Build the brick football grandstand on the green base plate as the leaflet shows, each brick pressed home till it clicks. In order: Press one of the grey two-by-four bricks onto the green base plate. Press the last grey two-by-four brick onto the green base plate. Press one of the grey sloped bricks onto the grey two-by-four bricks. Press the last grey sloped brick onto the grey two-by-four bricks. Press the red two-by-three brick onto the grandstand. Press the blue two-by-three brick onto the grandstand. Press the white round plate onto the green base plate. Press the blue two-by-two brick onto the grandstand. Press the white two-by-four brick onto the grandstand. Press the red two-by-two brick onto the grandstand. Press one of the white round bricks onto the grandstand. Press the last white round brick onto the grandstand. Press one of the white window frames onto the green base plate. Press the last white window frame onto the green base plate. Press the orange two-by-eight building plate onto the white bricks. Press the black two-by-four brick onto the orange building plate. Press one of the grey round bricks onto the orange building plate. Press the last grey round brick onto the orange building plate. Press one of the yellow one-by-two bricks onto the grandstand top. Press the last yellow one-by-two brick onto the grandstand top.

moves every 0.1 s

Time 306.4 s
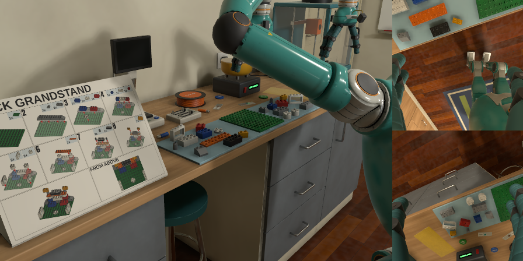C522 R627555568500600500410500457126t500425646i512574647m488574647e699516574 L548559527501600499591500542126t500575645i512426647m488426647e524527462

hold
R500497499e496509508 L500496500e497504504
R500488499501500500500e488519517 L501488499e493508511
R500481500e482521519 L500481500501500500500e492506514
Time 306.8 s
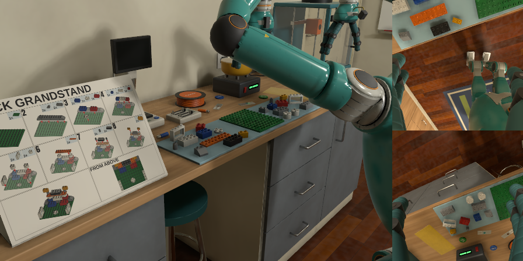C522 R627551568499600501410500457126t500425646i512574647m488574647e697520577 L549556527501600500591500542126t500575645i512426647m488426647e523529464

R500478500e483513514 L499479500e496495510
R500481500e490499506 L500480500500500500500e500484503
R500488501e497492501 L500487500e501485501
R500497501499500500500 L500497501499500500500
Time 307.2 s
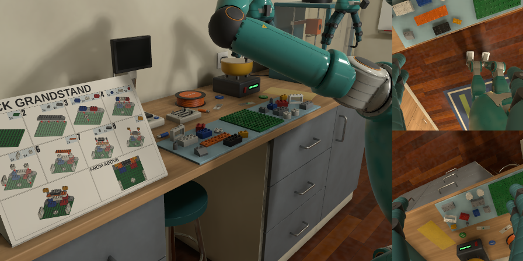C522 R627544568499600501410500457126t500425646i512574647m488574647e693521581 L548549527501600500591500542126t500575645i512426647m488426647e522525467

R499502501
hold
hold
hold
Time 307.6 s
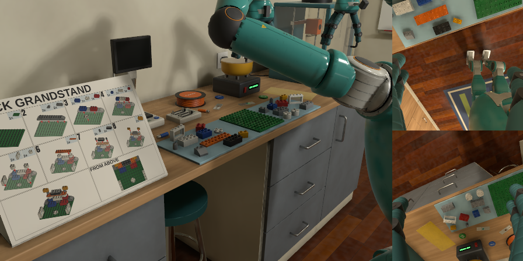C522 R627545568499600500410499457126t500425646i512574647m488574647e693521581 L548549527501600499591500542126t500575645i512426647m488426647e522525467

B502500502
B510497511
B522494526
B536491542
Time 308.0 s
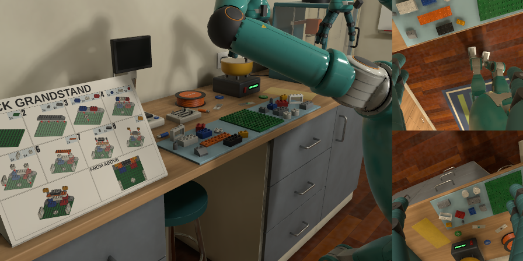C522 R621545572499600500412499453126t500425646i512574647m488574647e688521586 L544549527500600500588500547126t500575645i512426647m488426647e521525466

B548489554
B556487562
B558487565
B557487564
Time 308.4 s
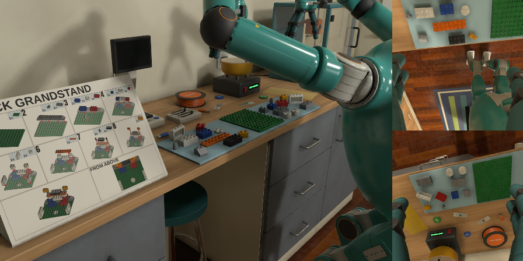C522 R595545588499600499422499437126t500425646i512574647m488574647e660521612 L528549529501600499578500563126t500575645i512426647m488426647e517525465

B551489558
B542491548
B530493535
B516496519
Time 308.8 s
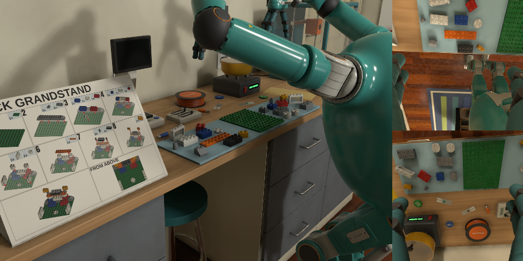C522 R574545595500600499431499427126t500425646i512574647m488574647e633521629 L516549529501600499569500572126t500575645i512426647m488426647e513525462

hold
hold
hold
hold
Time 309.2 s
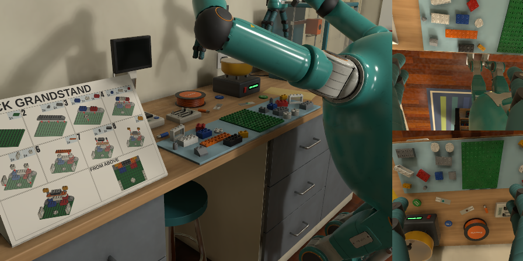C522 R575545594499600500431499427126t500425646i512574647m488574647e631521630 L517549527501600500569500572126t500575645i512426647m488426647e513525462

hold
hold
hold
R501496506497500497500e503495499 L503502503503500503500
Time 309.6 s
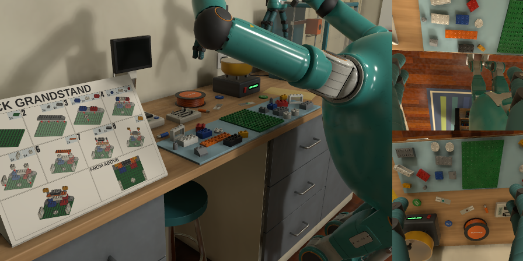C522 R575545595500600499431499427126t500425646i512574647m488574647e631521630 L516549528500600500569500572126t500575645i512426647m488426647e513525462

R501493514493500493500e506488497 L506505507507500507500
R502489520491500489500e509479492 L509506510510500511500
R502487523489500487500e508470485 L511507511512500512500
R502488521490500489500e506469482 L510507510511500511500
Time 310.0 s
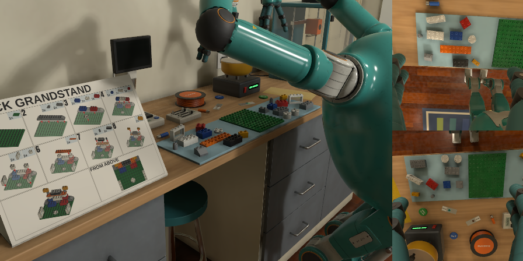C522 R576540603516597485431500427126t500425646i512574647m488574647e634513627 L520552533484598515569500572126t500575645i512426647m488426647e514525458

R501491517492500493500e503474482 L507506507509500508500
R500495510496500496500e501484487 L504503504505500504500
R500498504 L502501502
hold
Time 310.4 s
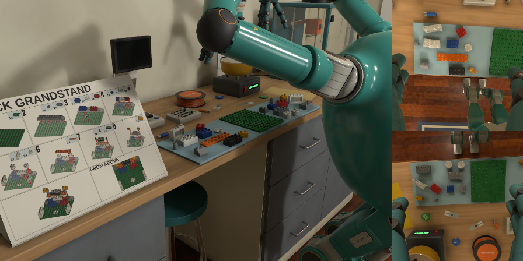C522 R576538607522596480431500427126t500425646i512574647m488574647e635505621 L521553534479596520569500573126t500575645i512426647m488426647e515525456

hold
hold
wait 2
R502510499501501501500t500507500i500494500m500494500 L506499500500494501500t500493500i500507500m500507500
R504522498502501502500t500512500i500488500m500488500 L515500501500487501500t500488500i500512500m500512500
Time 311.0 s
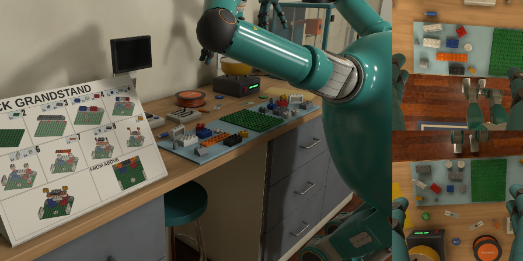C522 R576540606521596480431500428126t500427646i512572647m488572647e636506622 L522553534478596520566500575126t500574646i512428647m488428647e515525457

R507536497503502503500t500511500i500489500m500489500e517507514 L526504502500480500500t500489500i500512500m500512500
R508546496504502504500t500509499i500490499m500490499e520510516 L534510503501473500500t500491500i500511500m500511500
R509553495504502505500t500507500i500489500m500489500e520512516 L538514503501469500500t500493500i500504500m500504500
R509557495505503505500t500506500i500489500m500489500e519513515 L539516504500467500500i500504500m500504500
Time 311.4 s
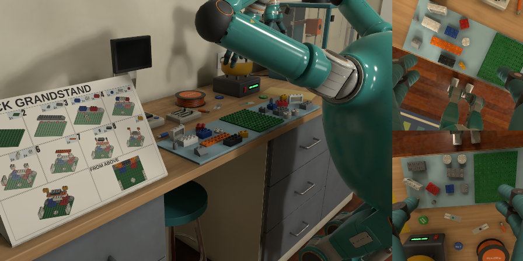C522 R579558605515598485429500429100t500440646i512557647m488557647e643510629 L536557535471595511535500594101t500560646i512442647m488442647e514520468

R510558494505503505500t500506500i500488500m500488500e516513514 L539517504500466499500t500499501i500505500m500505500
R510558494505502505500t500506500i500496500m500496500e512513512 L540518504501466499500t500503500i500502500m500502500
R510557494505502505500t500507500i500496500m500496500e509514511 L540519503501466500500t500499500i500502500m500502500
R510557494505503505500t500508500i500497500m500497500e506515510 L539520503500466500500t500486500i500510500m500510500
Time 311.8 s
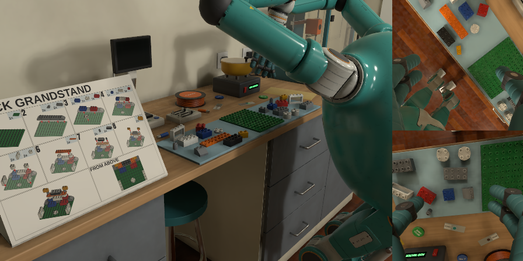C522 R583584602508599493426501432084t500447646i512548647m488548647e648516634 L553564537469595496485500599098t500560646i512445647m488445647e517513488

R509554495505503505500t500499500e502514508 L539520503500467499500t500497500i500501500m500501500
R509549495504502504500t500509500i500489499m500489499e498513506 L538521503501467499500t500502499i500497500m500497500
R507537496503501503500t500503500i500499500m500499500 L536521503501468499500t500506499
R504524497502501503500t500501500i500499500m500499500 L532521503501472499500
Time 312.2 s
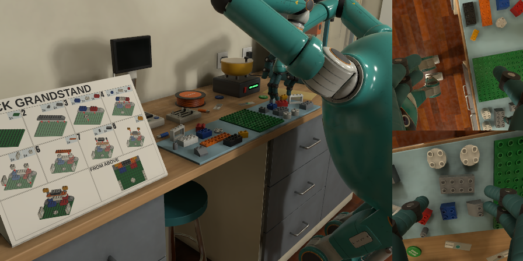C522 R587604600502600499424500435069t500454646i512541646m488541646e647521637 L569573538475595482441500581095t500557646i512445647m488445647e524508505

R502512499t500500499i500504500m500504500 L523518502500479499500
L514514501500487500500
R500500500t500501500 L507508501500494500500
hold
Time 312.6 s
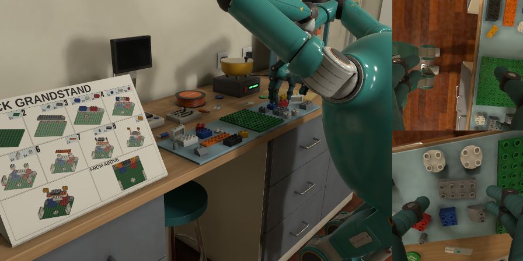C522 R587608600500600499424500435073t500454645i512544646m488544646e647522637 L577579538479595477425499566096t500557646i512444647m488444647e528508513

L500500500
hold
hold
hold
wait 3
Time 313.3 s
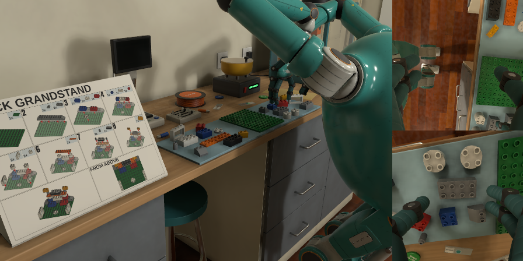C522 R587607600500600499424500435073t500454646i512545646m488545646e647522637 L577579538479595477425500566096t500557646i512444647m488444647e528508512

R500507501501500500500 Lt500493500i500507500m500507500
R500514501 Li500510500m500510500
R500519501 Li500504500m500504500
R500520500t500504500i500495500m500495500 Lt500498500i500504500m500504500
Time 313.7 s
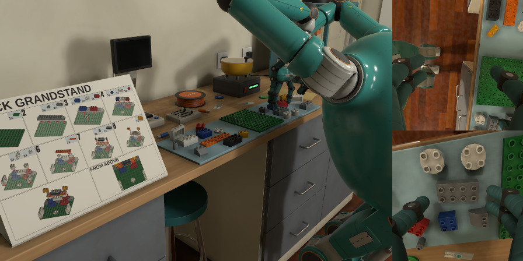C522 R587612601500600500424500435073t500454646i512545646m488545646e646525638 L577579538479595477425500566083t500551646i512451647m488451647e528508512

R500516500
R500510500t500504499i500495500m500495500 Lt500499500
R500505500t500504499i500495500m500495500 Lt500497500
Rt500505500i500495500m500495500 Lt500498500i500502500m500502500
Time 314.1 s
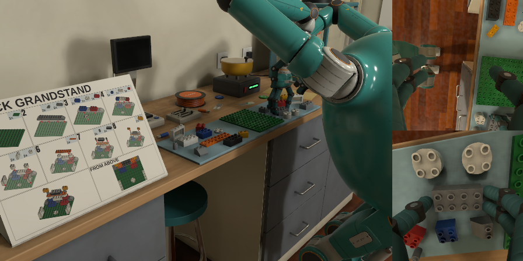C522 R587618601500600500424500435064t500459645i512540646m488540646e644528638 L577579538479595477425500566080t500550646i512453647m488453647e528508512

Rt500505500i500495500m500495500 Lt500492500i500507500m500507500
Rt500501500i500499500m500499500 Lt500498500i500501500m500501500
Rt500510499i500492499m500492499 Lt500492500i500506500m500506500
Rt500521496i500485498m500485498 Lt500502500i500497500m500497500
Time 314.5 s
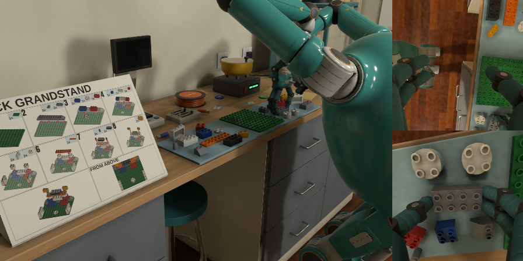C522 R587618600500600500424500435060t500460645i512538646m488538646e644528638 L577579538479595477425500566071t500545646i512456647m488456647e528508512

Rt500528493i500479496m500479496 Lt500503500
hold
R500498500500501500500t500529492i500477495m500477495 Lt500495500i500504500m500504500
R499491499500504500500i500476495m500476495e500493497 Lt500488500i500511500m500511500
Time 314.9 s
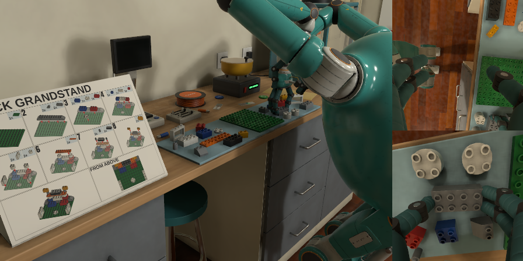C522 R587617601500600500423500436057t500462645i512537646m488537646e644527638 L577579538479595477425500566074t500546646i512455647m488455647e528508512

R496483497500509500500t500529492e500487495 Li500511500m500511500
R492480493500519500500 Lt500488500i500512500m500512500
R489482489500528500500 Lt500496499i500503499m500503499
R488487488500533500500 Lt500487497i500510498m500510498
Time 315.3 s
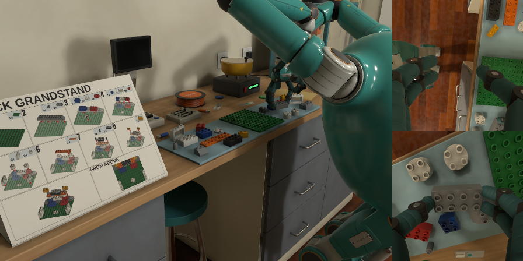C522 R584610598500600500409500458057t500462645i512537646m488537646e642522636 L577579538479595477425500566048t500532646i512467647m488467647e528508513

R487492488500535500500e485489489 Lt500498500i500502500m500502500
R487496488500535500500e483490488 Lt500489498i500509499m500509499e501497498
R487498487500535500500e483491488 Lt500503502i500500501m500500501
R487501487500535500500 Lt500503501
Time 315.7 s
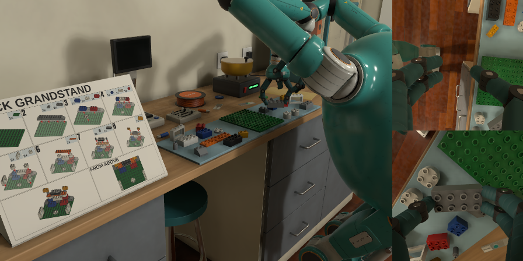C522 R579607592500600500400500509057t500462645i512537646m488537646e635518631 L577579538479595477425500566034t500525644i512474646m488474646e528507512

R487503488500535500500
R487505488500534501500
R488507488500533501500
R490509490500527501500e485497489
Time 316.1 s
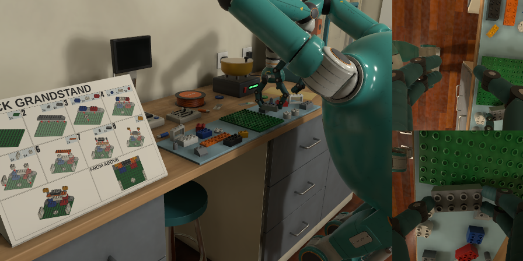C522 R574610587500600500417500556057t500462645i512537646m488537646e628517626 L577579538479595477425500566041t500530646i512471647m488471647e528507512

R493510493500519501500
R497506497500509500500
hold
R500500501500500500500
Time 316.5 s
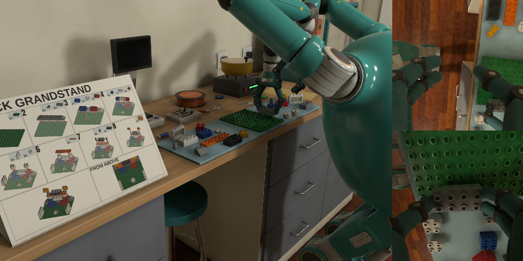C522 R572612585500600500428500570057t500462645i512537646m488537646e625517624 L577579538479595477425500566041t500530646i512471647m488471647e528507512

hold
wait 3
R501504499
R502507498
R501507499
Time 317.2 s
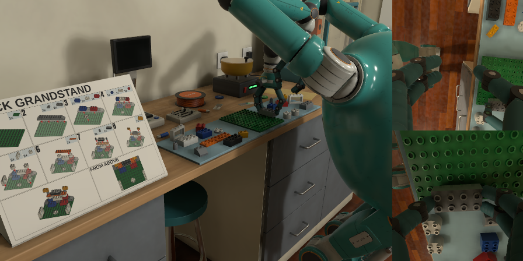C522 R572614585500600500428500570057t500462645i512537646m488537646e624518624 L577579538479595477425500566041t500530646i512471647m488471647e528507512

R500505500
R499503501
hold
R499501500
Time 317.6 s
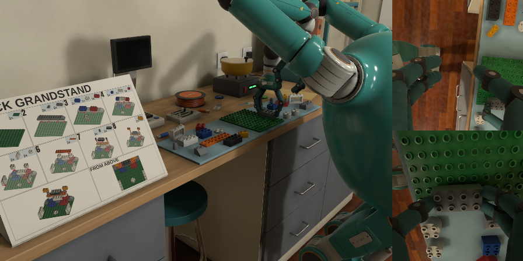C522 R572615585500600500428500570057t500462645i512537646m488537646e624519624 L577579538479595477425500566041t500530646i512471647m488471647e528507512

R499501499
R500501498
R501501498
R502501499
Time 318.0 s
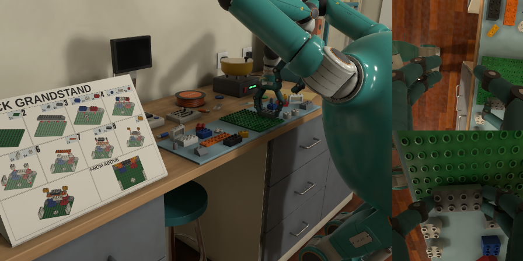C522 R572615585500600500428500570057t500462645i512537646m488537646e623519624 L577579539479595477425500566041t500530646i512471647m488471647e528507512

R502501501
R501501501
R499502501
R500505500
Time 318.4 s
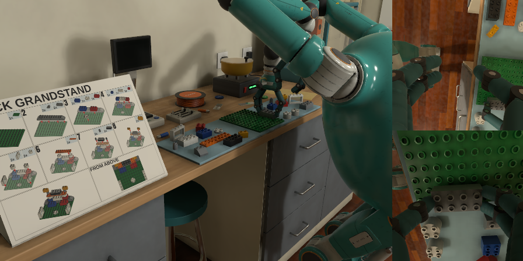C522 R572615585500600500428500570057t500462645i512537646m488537646e624519624 L577579538479595477425500566041t500530646i512471647m488471647e528507512

R500508500
R500513500
R501517500
R501516500
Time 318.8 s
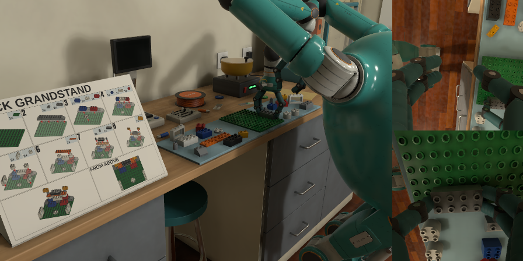C522 R572617585499600500428499570057t500462645i512536646m488536646e623520624 L577579538479595477425499566041t500530646i512471647m488471647e528507512

hold
hold
R501506500t500515498i500488499m500488499
R501500500t500501500i500500501m500500501
R501500500t500499500i500501500m500501500e499497497
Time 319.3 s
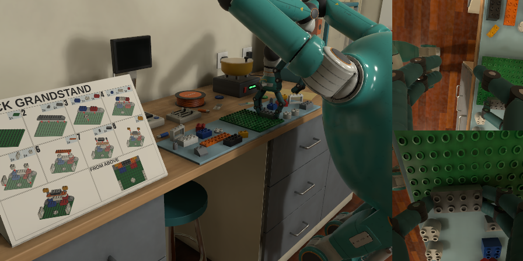C522 R572616585500600500428499570059t500461645i512537646m488537646e623520624 L577579538479595477425500566041t500530646i512471647m488471647e528507512

Rt500498500i500502500m500502500e499496497
Rt500497500i500503500m500503500
R500500500t500492500i500508500m500507500
Rt500493500i500509500m500508500
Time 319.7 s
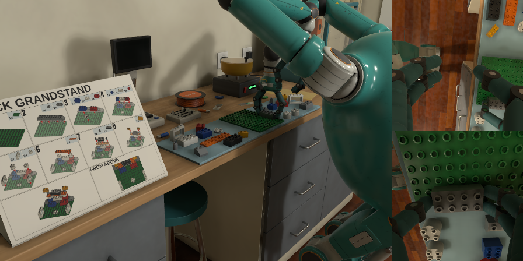C522 R572617585500600500428500570067t500457645i512541647m488541647e623519624 L577579538479595477425500566041t500530646i512471647m488471647e528507512

Ri500506500m500506500
Ri500502500m500502500
R501497501
R506490505
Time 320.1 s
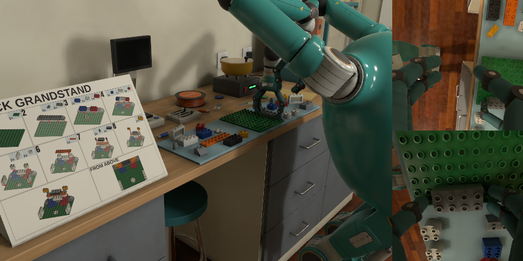C522 R572616585500600500428500570077t500453645i512547647m488546647e623518624 L577579538479595477425500566041t500530646i512471647m488471647e528507512

R515484511
R529482521
R540483529500499500500t500507500i500494500m500494500
R546486535t500513500i500488500m500488500e559495520
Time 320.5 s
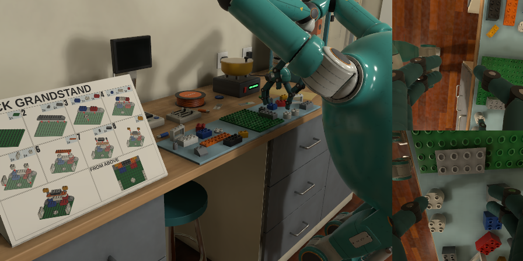C522 R584609594499600500428499569075t500454645i512546647m488545647e639515630 L577579538479595477425500566041t500530646i512471647m488471647e528507512

R548490536t500513500i500488500m500488500e563499517
R549493536t500512500i500488500m500488500e566506514
R549496536t500503500i500497500m500497500e568518513
R547499535i500499500m500499500e567524509
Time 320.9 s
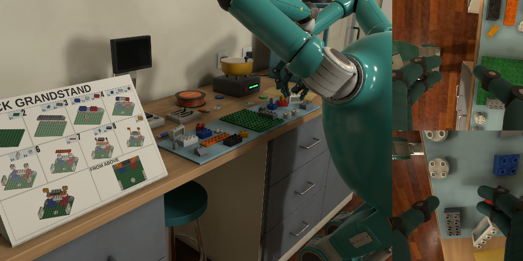C522 R604605610499600500428499569048t500468645i512533647m488532647e668518637 L577579538479595477425500566041t500530646i512471647m488471647e528507512

R542502531t500502500i500497500m500497500e557521502
R530506522t500514497i500489498m500489498
R518506513500499499500t500503500i500496500m500496500
R508505506t500508499i500493499m500493499
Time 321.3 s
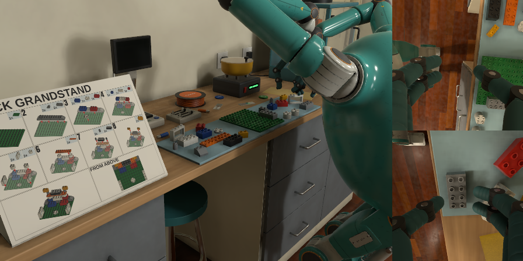C522 R618607620499600500427500568034t500475644i512527646m488526646e687525638 L577579538479595477425500566041t500530646i512471647m488471647e528507512

Rt500495502i500502501m500502501
hold
hold
Rt500498500m500502500
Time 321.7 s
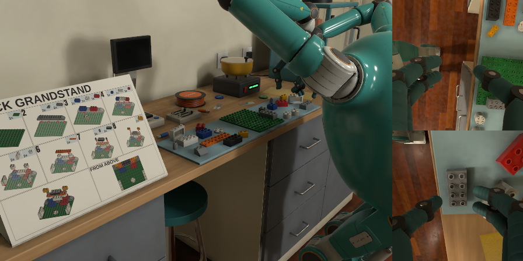C522 R618608620500600500427500568041t500470646i512528647m488528647e687525638 L577579538479595477425500566041t500530646i512471647m488471647e528507512

hold
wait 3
R501506500500501500500
R501513500
R501519500
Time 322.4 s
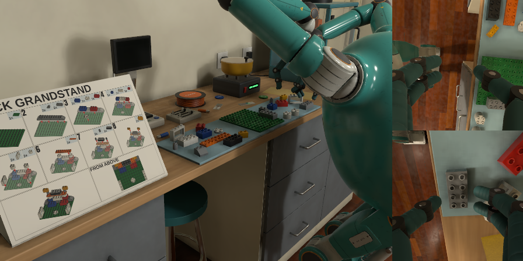C522 R619610620500600500428500569041t500470645i512528647m488529647e687526638 L577579538479595477425500566041t500530646i512471647m488471647e528507512

R501520500t500504500i500496500m500496500
R500516500t500505500i500495500m500495500
R500510500t500505500i500495500m500495500
R500505500t500505500i500495500m500495500
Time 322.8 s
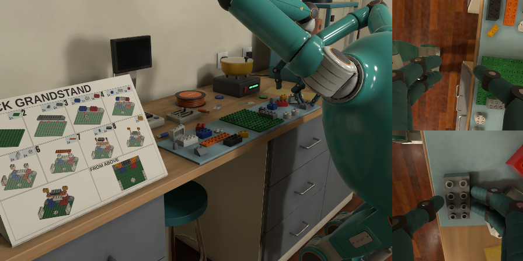C522 R619617620500600500428500569033t500474645i512524647m488525646e684528640 L577579538479595477425500566041t500530646i512471647m488471647e528507512

Rt500505500i500495500m500495500
Rt500505500i500495500m500495500
Rt500505499i500496499m500497499
Rt500514494i500489496m500490496
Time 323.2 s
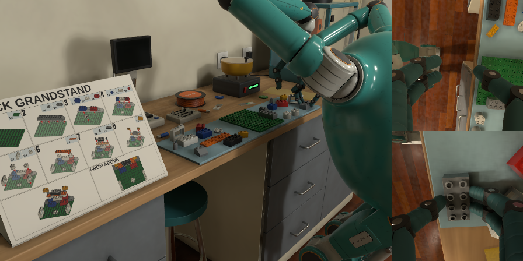C522 R619617620500600500428500569028t500477646i512522647m488522647e684528640 L577579538479595477425500566041t500530646i512471647m488471647e528507512

Rt500523490i500482493m500483494
Rt500525488i500481492m500481493
Rt500525489i500480492m500480493
R499499499500499500500t500525489i500479492m500479493
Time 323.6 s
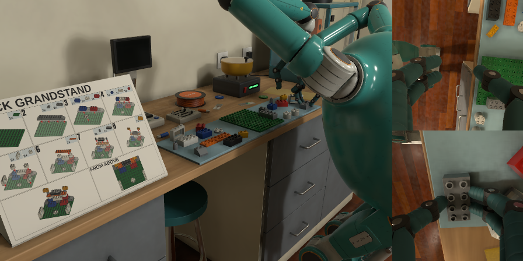C522 R619617620500600500427500569025t500479645i512521646m488522646e684528640 L577579538479595477425500566041t500530646i512471647m488471647e528507512

R494495497500495500500t500526488m500479492
R487491495500490500500i500478492
R476488491500482500500e473488500
R466486487500475500500
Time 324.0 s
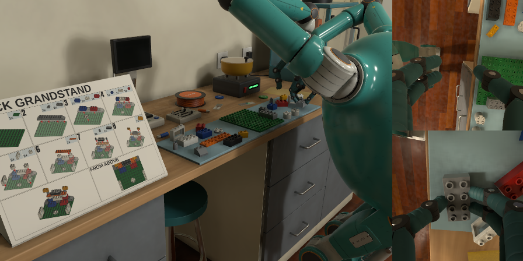C522 R611613617500600500415500553025t500479645i512521646m488521646e678525640 L577579538479595477425500566041t500530646i512471647m488471647e528507512

R461487484500471500500
R458488483500468500500
R457490483500467500500
R457491483500467500500e455494493
